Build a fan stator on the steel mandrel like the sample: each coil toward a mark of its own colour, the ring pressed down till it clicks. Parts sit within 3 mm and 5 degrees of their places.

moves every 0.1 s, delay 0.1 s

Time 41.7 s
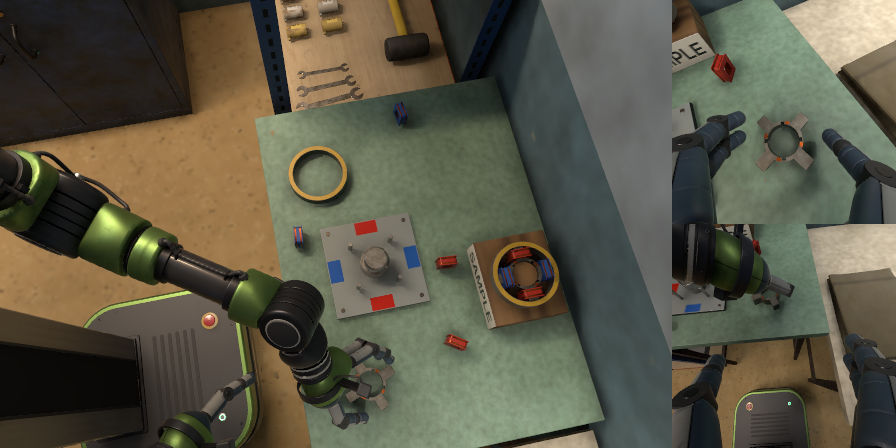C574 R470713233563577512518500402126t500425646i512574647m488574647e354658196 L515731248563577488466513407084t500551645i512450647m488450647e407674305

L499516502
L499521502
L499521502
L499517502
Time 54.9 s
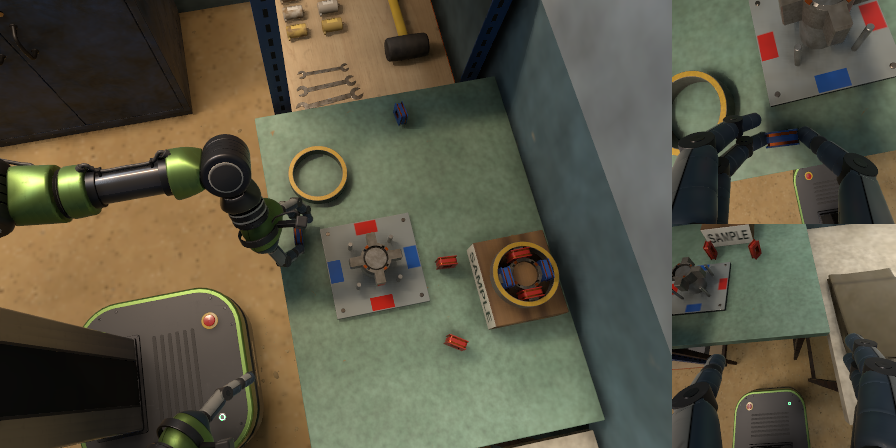C574 R470713233563577512518500402126t500425646i512574647m488574647e354658196 L485738313546588508489515402035t500524646i512467646m488478648e377675311

Lt500494499m500512497
Lt500492498
Lt500490497
Lt500488497
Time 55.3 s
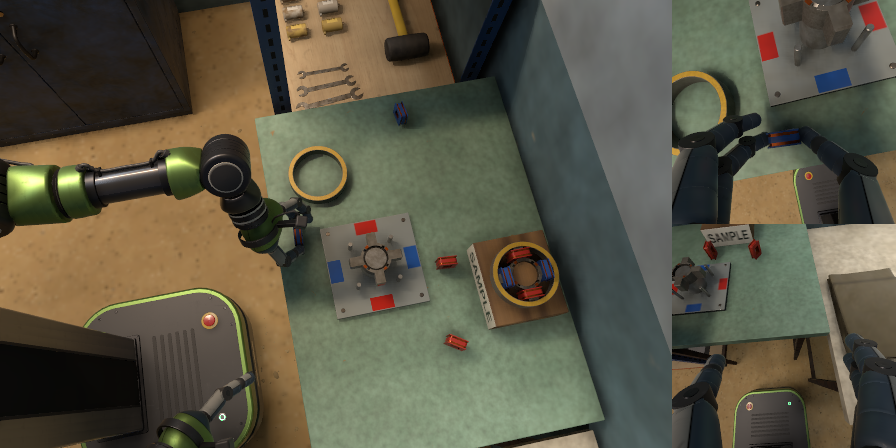C574 R470713233563577512518500402126t500425646i512574647m488574647e354658196 L485738313546588508489515402034t500524646i512467646m488479648e377675311

hold
hold
hold
L500493500
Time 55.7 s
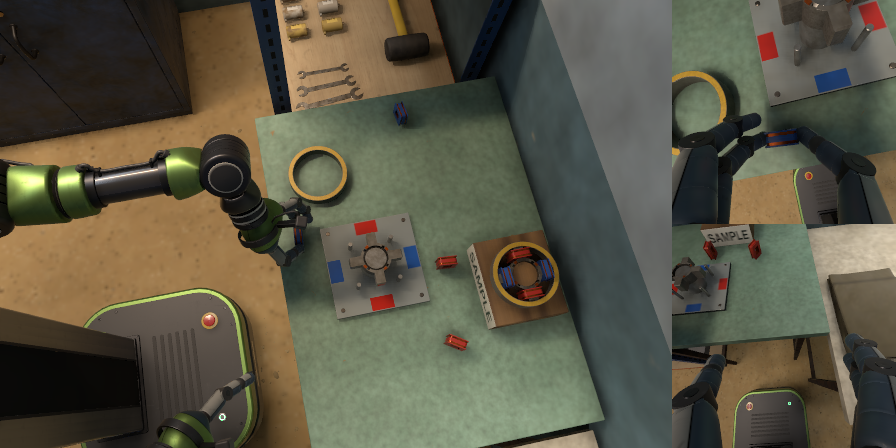C574 R470713233563577512518500402126t500425646i512574647m488574647e354658196 L484738313546588508489515402033t500522646i512467646m488478649e377675311

L500484500
L500471500
L499465500
L499471500
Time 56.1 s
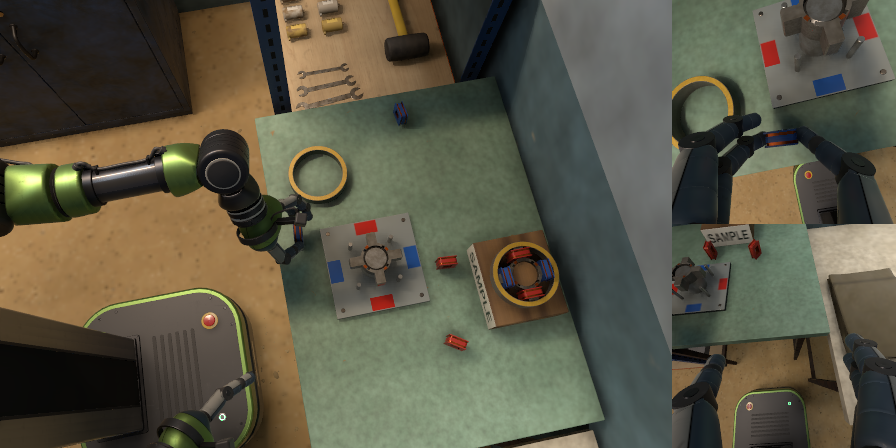C574 R470713233563577512518500402126t500425646i512574647m488574647e354658196 L485731313546588508489515402033t500522646i512467646m488477649e376675310

L499483500
hold
hold
hold
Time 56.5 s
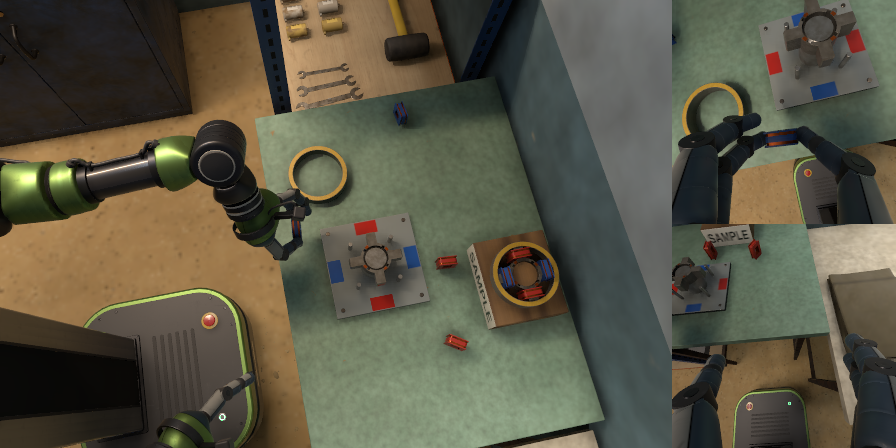C574 R470713233563577512518500402126t500425646i512574647m488574647e354658196 L484727313546588508489515402033t500522646i512467646m488477649e376675310

L510494498501499500500
L521488495
L537481492501498500500
L548477489501498500500
L556475488501497500500
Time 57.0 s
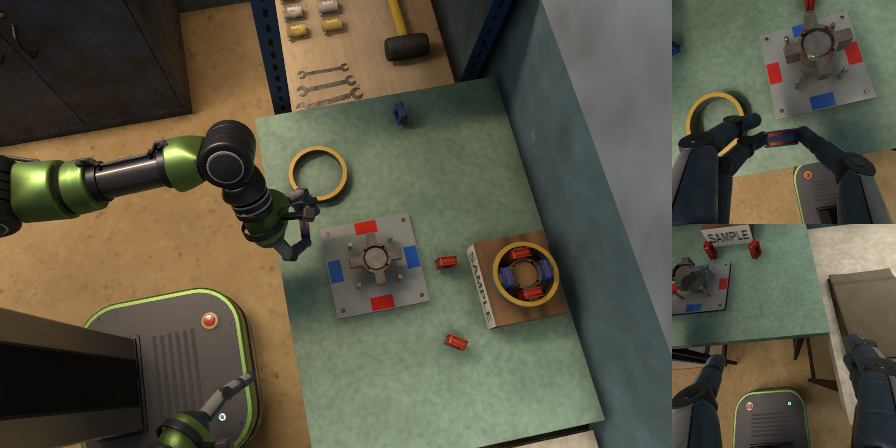C574 R470713233563577512518500402126t500425646i512574647m488574647e354658196 L492723312546588510490516402033t500522646i512467646m488477649e385676312

L560476487501497500500
L562480486501497500500
L562485486501497500500
L560494486501497500500
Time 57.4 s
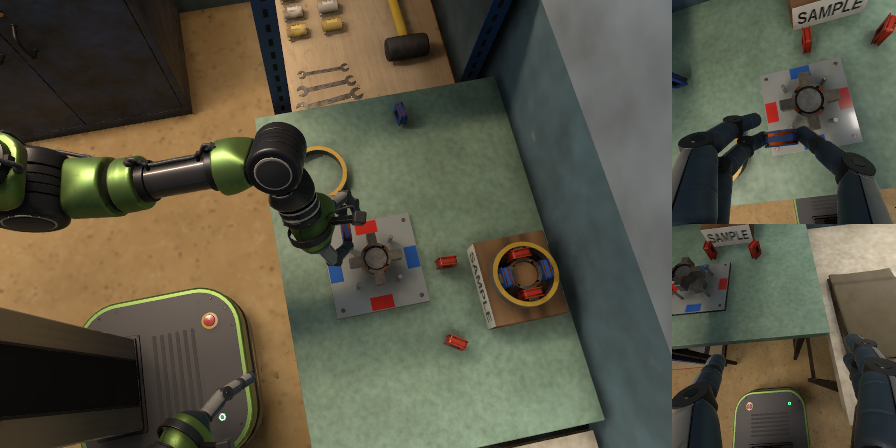C574 R470713233563577512518500402126t500425646i512574647m488574647e354658196 L511716308545588512493517402032t500522646i512467646m488477649e404675314

L556504487501497500500
L545515489501497500500
L534524492
L521529495
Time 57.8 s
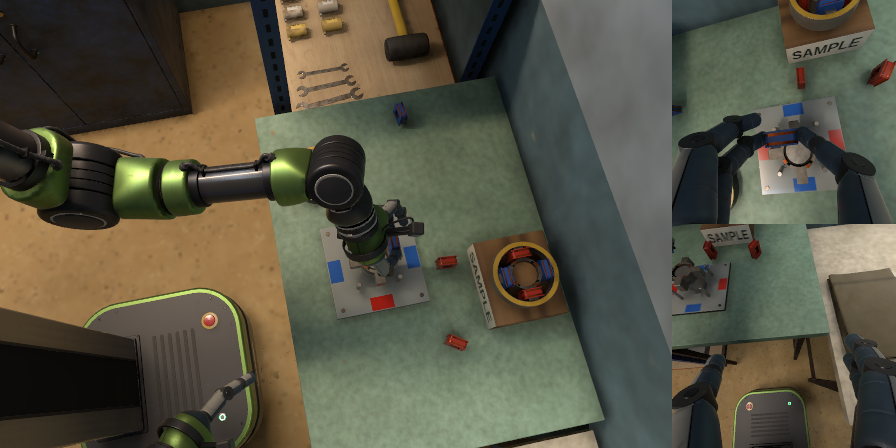C574 R470713233563577512518500402126t500425646i512574647m488574647e354658196 L529718304544588515497519402032t500522646i512467646m488477649e420671313

L511530498
L504526499
L500520500
L500511500
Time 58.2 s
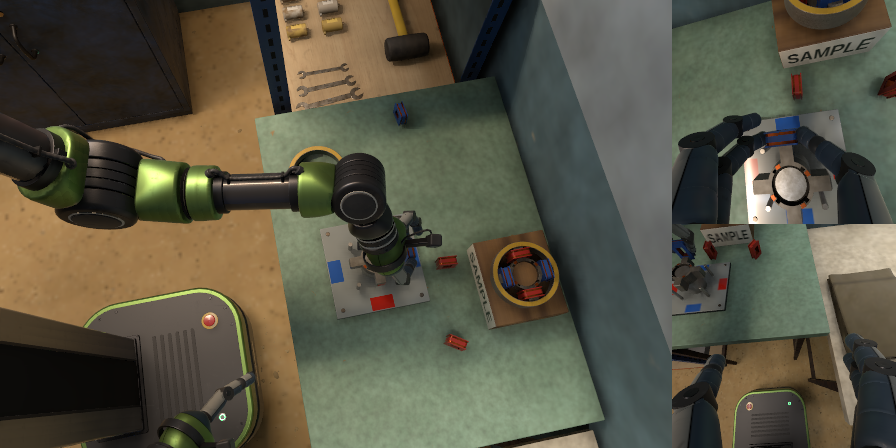C574 R470713233563577512518500402126t500425646i512574647m488574647e354658196 L533727303544588516497519402032t500522646i512467646m488477649e423670313

L499505500
hold
L499500500
hold
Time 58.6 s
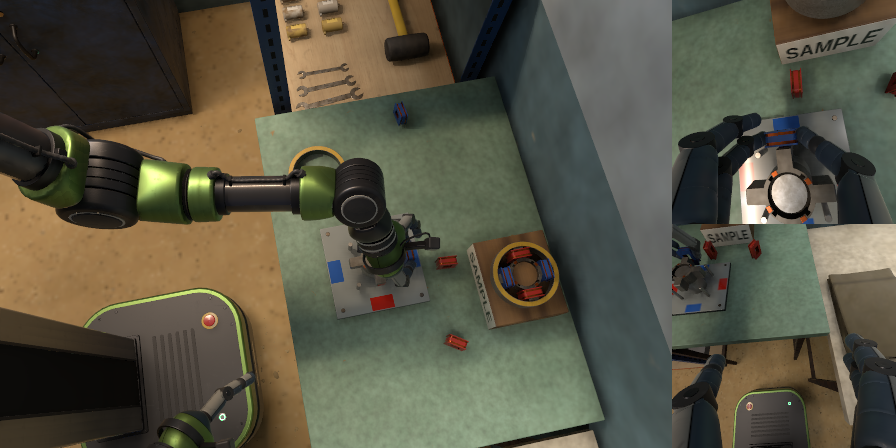C574 R470713233563577512518500402126t500425646i512574647m488574647e354658196 L533730303545588516497519402032t500522646i512467646m488477649e423670313

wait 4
L498499500501500500500
L497500500
hold
L497500500
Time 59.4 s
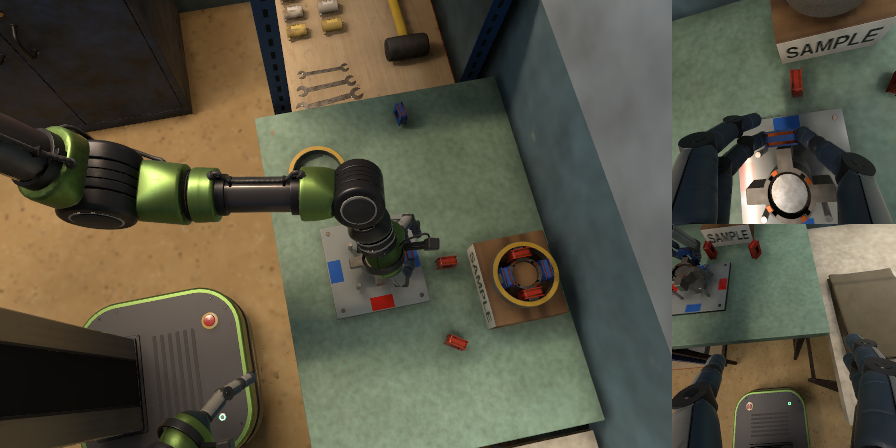C574 R470713233563577512518500402126t500425646i512574647m488574647e354658196 L533730303544588516497520402032t500522646i512467646m488477649e422670312

L496499499
L494499499
L493499499
L492500499
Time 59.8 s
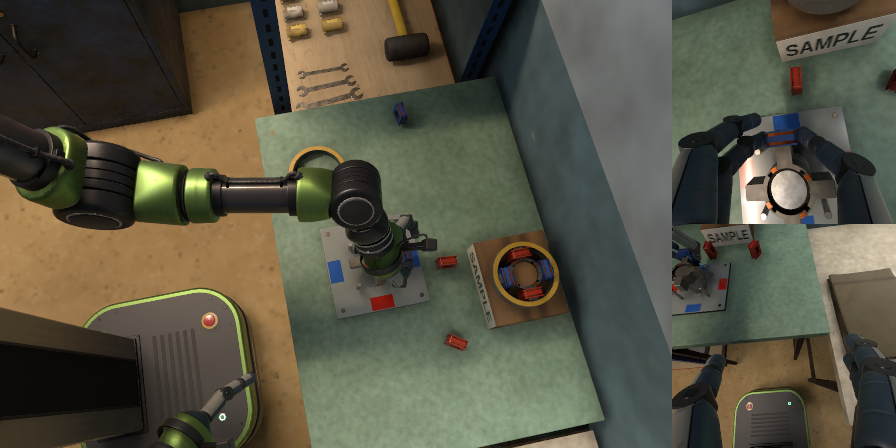C574 R470713233563577512518500402126t500425646i512574647m488574647e354658196 L532730303545588516497520402033t500522646i512467646m488477649e421670312

L492499498
L491499498
L491499498
L492499498
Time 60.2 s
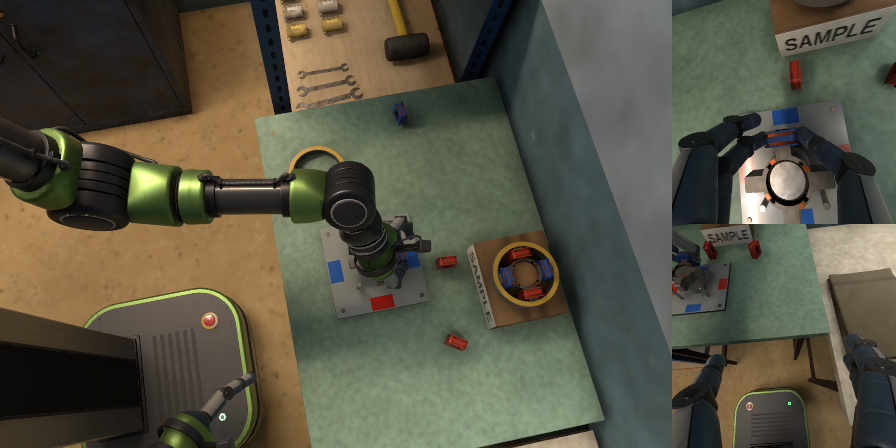C574 R470713233563577512518500402126t500425646i512574647m488574647e354658196 L529730303545588516497520402033t500521646i512467646m488477649e419671312

L493499499
L494499499
hold
hold
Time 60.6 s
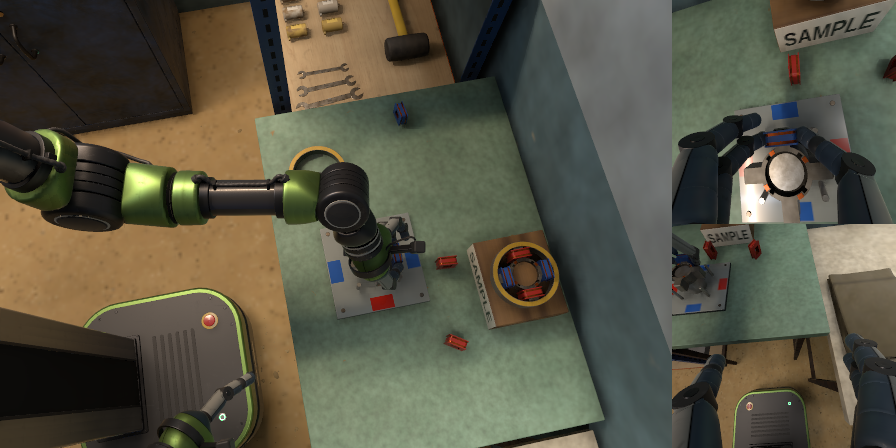C574 R470713233563577512518500402126t500425646i512574647m488574647e354658196 L528730302545588516497520402032t500521646i512467646m488477649e417672312

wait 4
L498498500
hold
hold
hold
Lt500501500m500507498
Lt500499500m500501500
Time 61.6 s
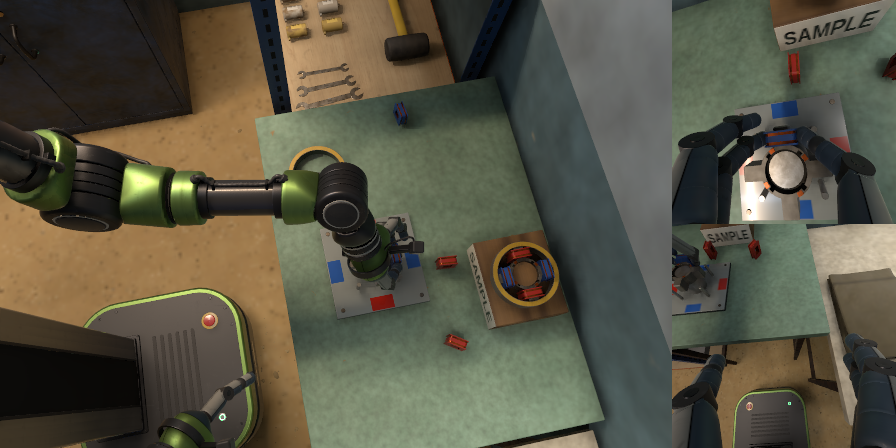C574 R470713233563577512518500402126t500425646i512574647m488574647e354658196 L527730302544588516497520402033t500522646i512467646m488477649e417672312

Lt500501500i500498500m500498500
L499499500t500501500i500497500m500497500
Lt500503499i500495500m500496499
Lt500510499i500492500m500490498
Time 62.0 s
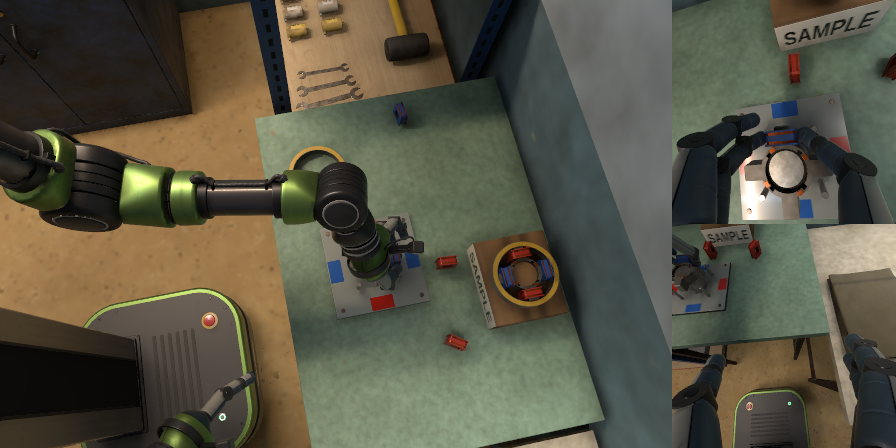C574 R470713233563577512518500402126t500425646i512574647m488574647e354658196 L527730302545588516497520402038t500524646i512465646m488474649e417672312

Li500494500m500490498
Lt500507500i500498500m500494499
Li500502500
L499494500i500505500
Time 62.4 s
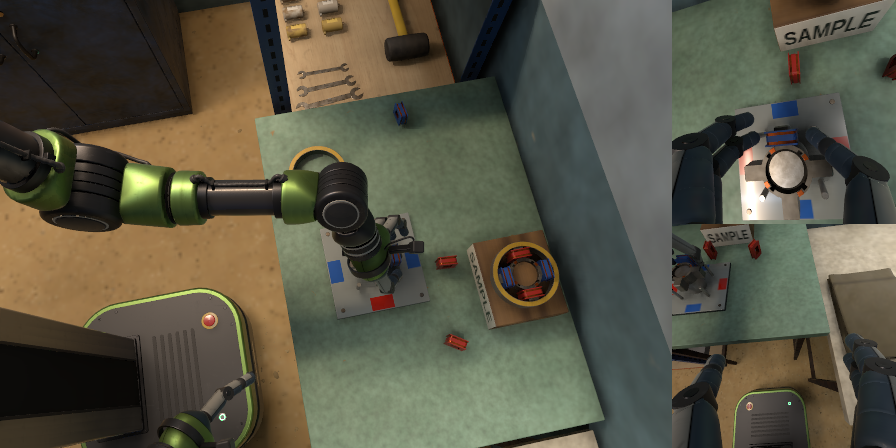C574 R470713233563577512518500402126t500425646i512574647m488574647e354658196 L527730302544588516497520402054t500533645i512460646m488466647e417672312

L499482500i500507500m500501499
L499472506500498499500
L500469522500495498500
L501475540499491496500
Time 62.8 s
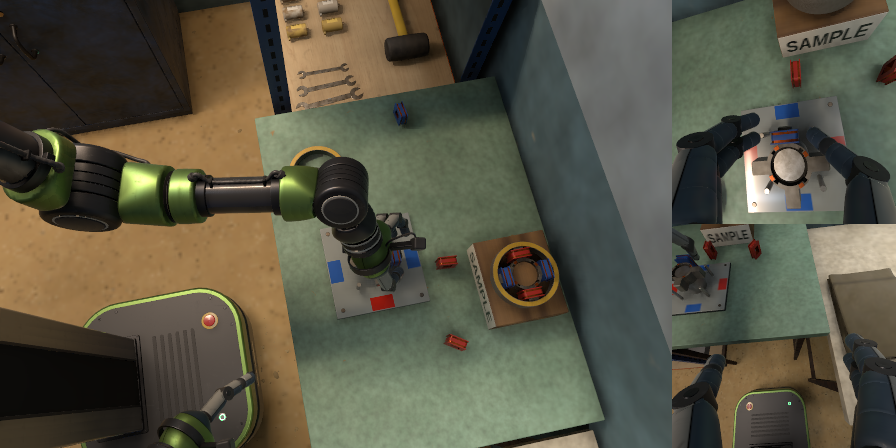C574 R470713233563577512518500402126t500425646i512574647m488574647e354658196 L527723304545588517499520402050t500534645i512466647m488467646e416672313

L502486556499488495500
L502496565498487494500
L502503569499486493500
L502507571499485493500
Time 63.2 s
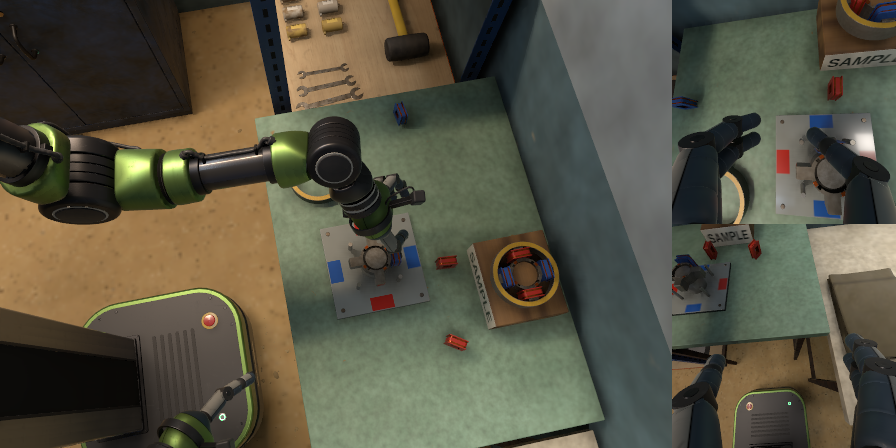C574 R470713233563577512518500402126t500425646i512574647m488574647e354658196 L528720323547585522513517402050t500534645i512467647m488467646e414673316

L502508570499485492500
L502509571499485492500
L502509571499485492500
L503510569499485493500
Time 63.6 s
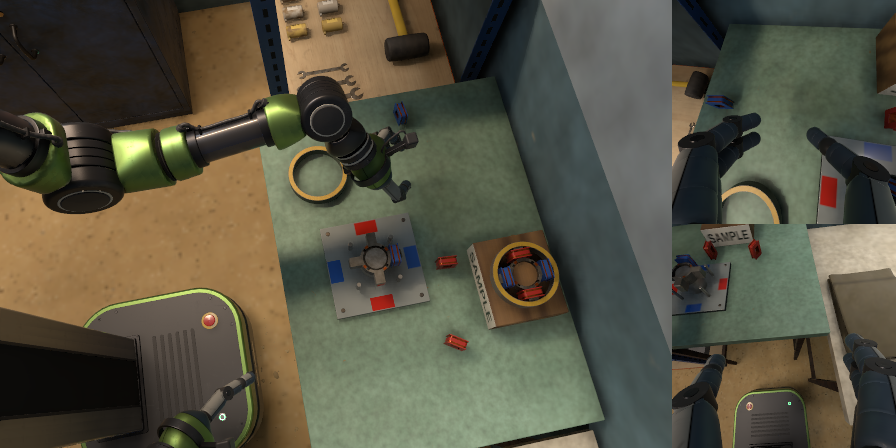C574 R470713233563577512518500402126t500425646i512574647m488574647e354658196 L529723346550582528530514406050t500534645i512467647m488467646e414672321

L503510566499486493500
L502510561499487494500
L501508553499489494500
L501506543500490495500
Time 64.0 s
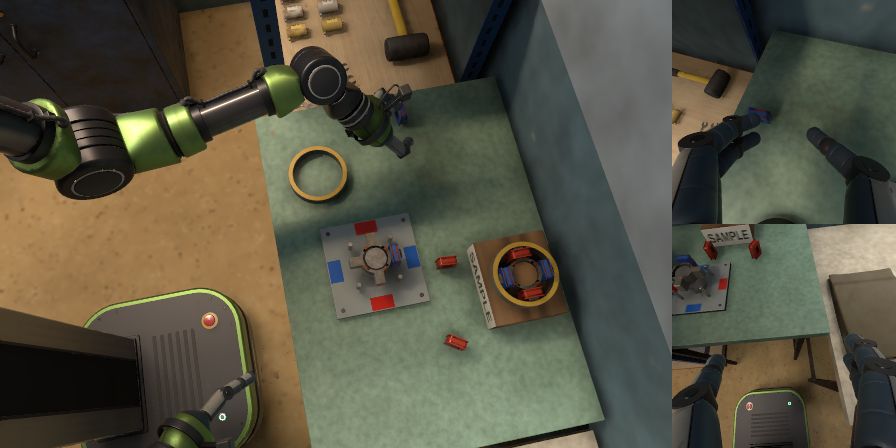C574 R470713233563577512518500402126t500425646i512574647m488574647e354658196 L531727367551579534545510411050t500534645i512467647m488467646e417671326

L500504531500493497500
L500502520500495498500
L499501510
hold
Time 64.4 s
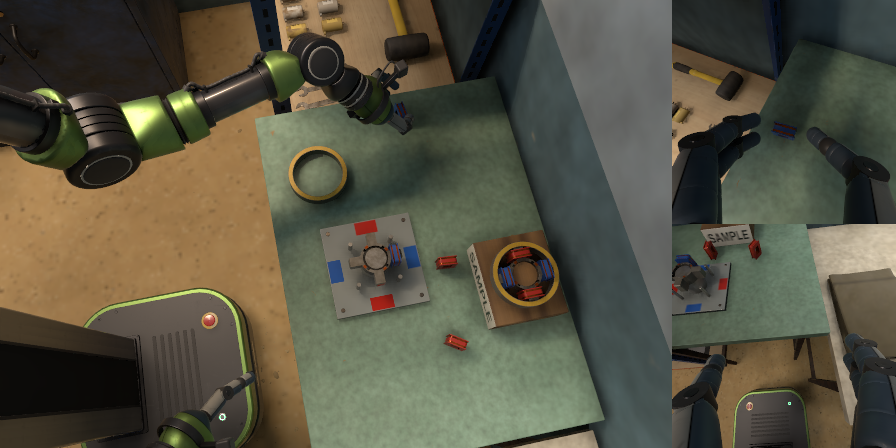C574 R470713233563577512518500402126t500425646i512574647m488574647e354658196 L531728375551577537551508414050t500534645i512467647m488467646e418670329

hold
L499499500
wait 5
L500509499
L501519499
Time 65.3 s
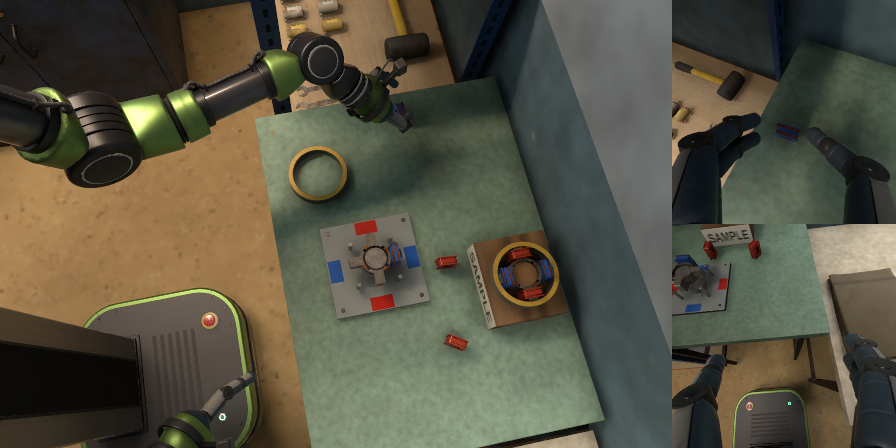C574 R470713233563577512518500402126t500425646i512574647m488574647e354658196 L531729376551577538551508414050t500534645i512467647m488467646e418670329

L501526499
L501525499
L500520499
L499514499
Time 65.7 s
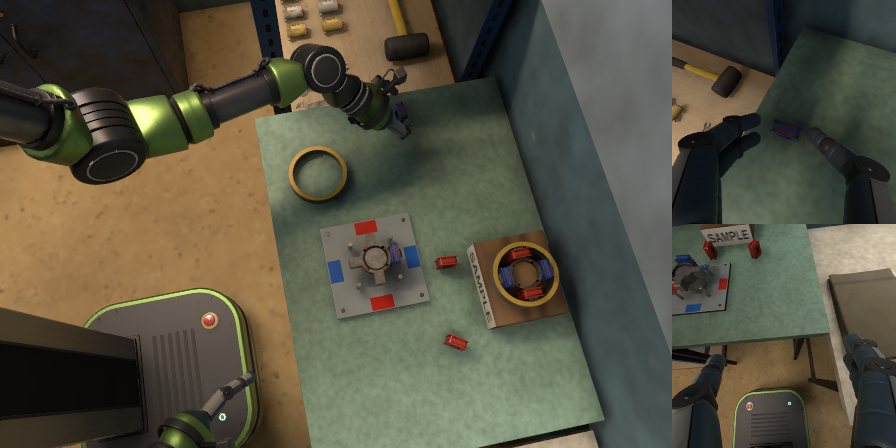C574 R470713233563577512518500402126t500425646i512574647m488574647e354658196 L532737376551577538551508414050t500534645i512467647m488467646e421669330

L499508499
hold
hold
hold
